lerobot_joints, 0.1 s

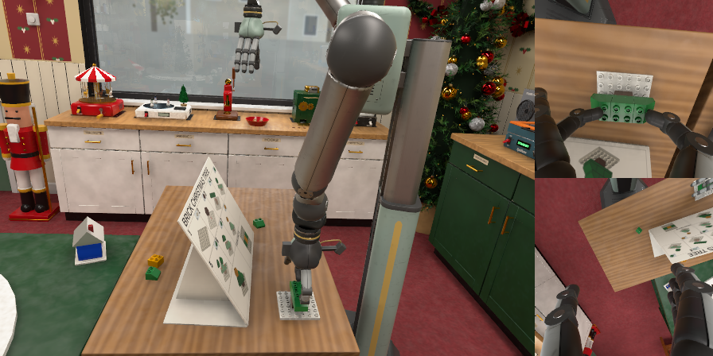R joints 138 18 -106 114 -71 42 97, 409 -39 525, 0 0 -100, 0 100 0, 126, tips 0 -75 145, 23 74 147, 0 74 147, -23 74 147. L joints 39 94 -115 123 -15 -28 23, 127 431 53, 1 -2 -100, -30 95 -2, 54, tips 0 37 131, 23 -102 130, 0 -35 132, -23 -101 131. Torso joints 864. Base. Camera 64 1168 621, 20 -91 -36, -97 -24 6
{"right_j1.pos": 138.1, "right_j2.pos": 18.5, "right_j3.pos": -105.7, "right_j4.pos": 114.3, "right_j5.pos": -70.8, "right_j6.pos": 41.6, "right_j7.pos": 96.6, "right_grip.pos": 100, "right_thumb_x.pos": 0.0, "right_thumb_y.pos": -75.3, "right_thumb_z.pos": 145.1, "right_index_x.pos": 23.0, "right_index_y.pos": 73.6, "right_index_z.pos": 146.7, "right_middle_x.pos": 0.0, "right_middle_y.pos": 73.6, "right_middle_z.pos": 146.7, "right_ring_x.pos": -23.0, "right_ring_y.pos": 73.6, "right_ring_z.pos": 146.7, "left_j1.pos": 38.8, "left_j2.pos": 93.7, "left_j3.pos": -115.2, "left_j4.pos": 122.6, "left_j5.pos": -15.0, "left_j6.pos": -27.6, "left_j7.pos": 23.1, "left_grip.pos": 43, "left_thumb_x.pos": 0.0, "left_thumb_y.pos": 37.2, "left_thumb_z.pos": 131.1, "left_index_x.pos": 23.0, "left_index_y.pos": -101.6, "left_index_z.pos": 130.0, "left_middle_x.pos": 0.0, "left_middle_y.pos": -34.7, "left_middle_z.pos": 131.6, "left_ring_x.pos": -23.0, "left_ring_y.pos": -101.0, "left_ring_z.pos": 130.6, "t1.pos": 863.6, "forward.pos": 0.0, "left.pos": 0.0, "turn_left.pos": 0.0}

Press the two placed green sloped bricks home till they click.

{"right_j1.pos": 138.3, "right_j2.pos": 18.7, "right_j3.pos": -105.5, "right_j4.pos": 114.4, "right_j5.pos": -70.9, "right_j6.pos": 41.8, "right_j7.pos": 96.6, "right_grip.pos": 100, "right_thumb_x.pos": 0.0, "right_thumb_y.pos": -75.3, "right_thumb_z.pos": 145.1, "right_index_x.pos": 23.0, "right_index_y.pos": 73.6, "right_index_z.pos": 146.8, "right_middle_x.pos": 0.0, "right_middle_y.pos": 73.6, "right_middle_z.pos": 146.8, "right_ring_x.pos": -23.0, "right_ring_y.pos": 73.6, "right_ring_z.pos": 146.8, "left_j1.pos": 39.0, "left_j2.pos": 95.1, "left_j3.pos": -114.1, "left_j4.pos": 124.7, "left_j5.pos": -17.2, "left_j6.pos": -28.7, "left_j7.pos": 23.3, "left_grip.pos": 31, "left_thumb_x.pos": 0.0, "left_thumb_y.pos": 30.7, "left_thumb_z.pos": 130.5, "left_index_x.pos": 23.0, "left_index_y.pos": -97.6, "left_index_z.pos": 134.0, "left_middle_x.pos": 0.0, "left_middle_y.pos": -26.2, "left_middle_z.pos": 131.0, "left_ring_x.pos": -23.0, "left_ring_y.pos": -99.0, "left_ring_z.pos": 132.6, "t1.pos": 863.2, "forward.pos": 0.2, "left.pos": -0.1, "turn_left.pos": 0.0}
